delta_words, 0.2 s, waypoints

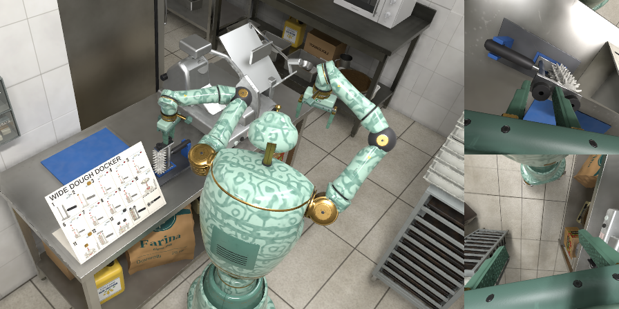R 417 1039 1256, 0 100 0, -91 0 41, 110. L -134 1303 1368, -1 100 0, -46 0 -89, 35. Base. Camera 1498, 8 71 70, 99 -11 0

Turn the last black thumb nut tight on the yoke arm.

R down 1 tipaway 0 L right 0 ccw 27 B500500499
